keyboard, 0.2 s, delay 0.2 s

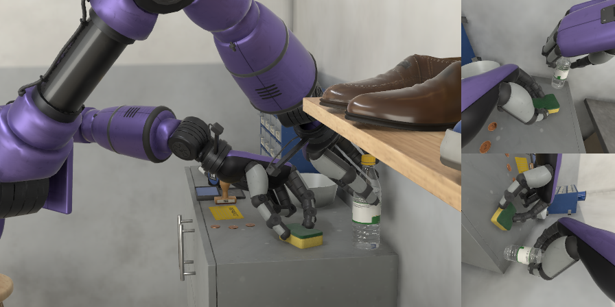R 299 414 1565, 70 71 12, -17 0 99, 54, tips 27 43 217, 36 124 220, 7 123 219, -22 118 213, -48 122 191. L 150 512 1626, 40 76 -51, -84 7 -54, 41, tips 28 -45 219, 42 -110 219, 11 -114 220, -17 -71 114, -37 -69 103. Camera 1350, 0 20 98, 100 1 0

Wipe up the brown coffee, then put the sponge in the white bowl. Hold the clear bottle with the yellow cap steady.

R> x15 L> s2 x15
